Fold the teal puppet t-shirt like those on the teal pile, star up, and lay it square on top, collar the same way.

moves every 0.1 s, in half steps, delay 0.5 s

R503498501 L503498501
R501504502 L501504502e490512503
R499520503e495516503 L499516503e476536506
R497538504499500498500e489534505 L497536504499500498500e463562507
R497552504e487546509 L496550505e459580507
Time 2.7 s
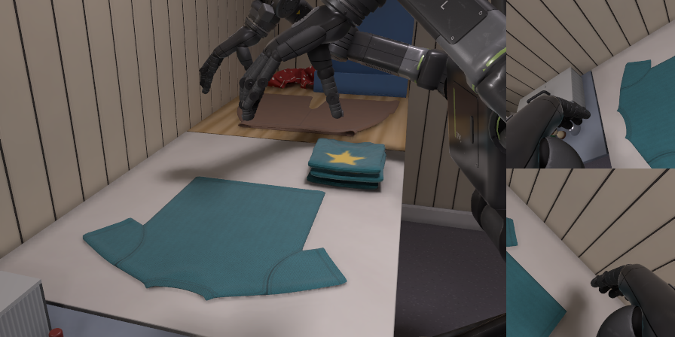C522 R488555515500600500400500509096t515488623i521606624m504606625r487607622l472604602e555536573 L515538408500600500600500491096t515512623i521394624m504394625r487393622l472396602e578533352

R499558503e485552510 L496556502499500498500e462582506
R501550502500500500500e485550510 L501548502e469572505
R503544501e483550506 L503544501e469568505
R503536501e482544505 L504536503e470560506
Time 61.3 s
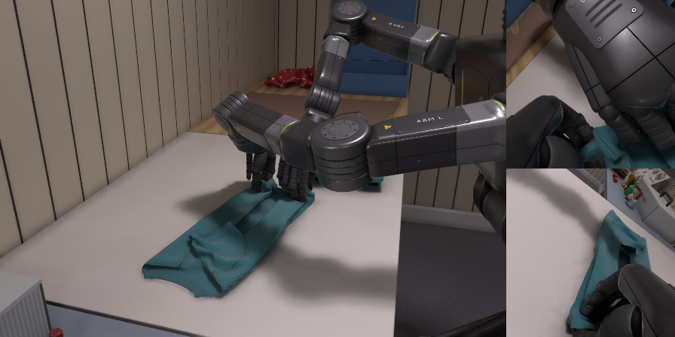C522 R528611493496600493451492413012t515532625i521558625m504559625r488557621l472556609e564526581 L505612507496600495451494413007t515466624i521443626m504445626r488445622l472443609e538562429

Rt500506499i500494499r500497500 Lt504460481i498522490m502514493
Rt502524491i499489496m500495498 Lt506451472i497527486m502517491r500501500
Rt505539480i498481491m500490496
Rt507548470i497475486m500487494 Li497529485
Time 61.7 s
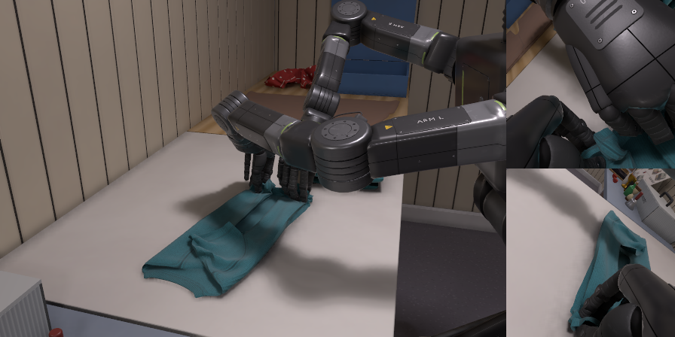C522 R528611492496600493451492413004t515535626i521553626m504554625r487551622l472550609e563526581 L504612507496600495451494413004t516466626i521447626m504449627r488451622l472449610e538562428

Rt507546471m501488494
hold
hold
R504504498t507544472
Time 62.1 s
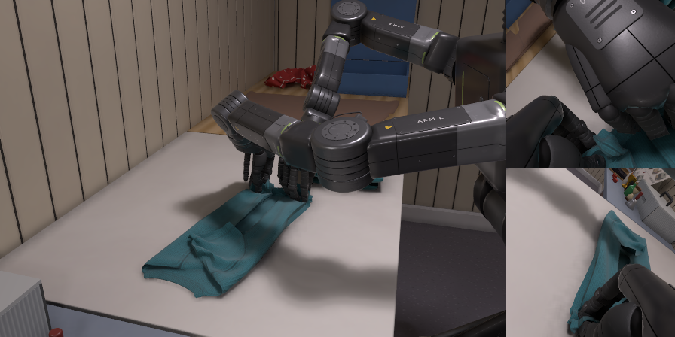C522 R528611492496600493451492413000t515539625i521551626m504553624r487548622l472549609e563526580 L504612506496600495451494413000t516464625i521447626m502451627r488453621l472451609e537562428

R504502498 L503504496
R504496500 L504498498
R505488502497500499500 L503490501t506452471i496530484e497488504
R507480505 L505480504498500501500
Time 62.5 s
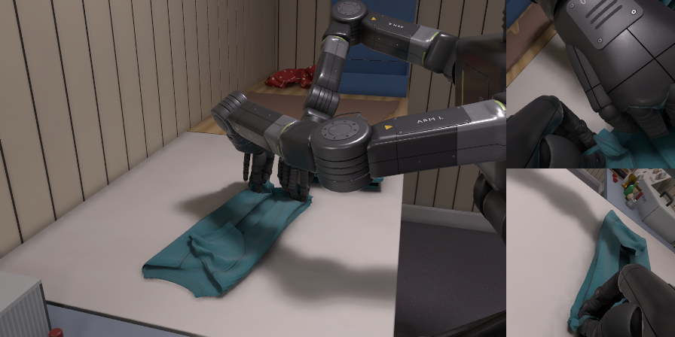C522 R528611492496600494451492413000t515541624i521552626m505553624r487548622l472549609e563526580 L504612506496600495451494413000t516464625i522447626m503450627r488453622l472451609e537562428

R508472507498500501500 L507472505
R509470509 L511470508498500501500
R511470512498502501500 L510468511498498501500
R513470516 L510468515496496502500
R514468520498504501500 L512468519496496502500
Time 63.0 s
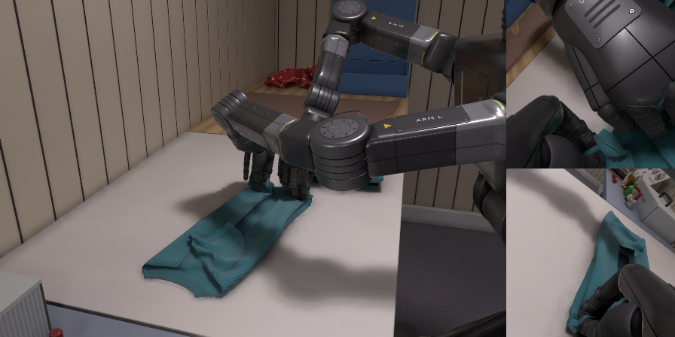C522 R528610493496600493451492413000t515541624i521552626m505553624r487548622l472549609e564525581 L504611507497600495451494413000t516464625i522447626m503450627r488453622l472451609e537562428

R515468521498504501500 L514468524498496501500
R516468523498506501500 L517468525498496501500
R517468525e533478521 L516468523497494504500
R516470523499504498500e533480521 L516468523
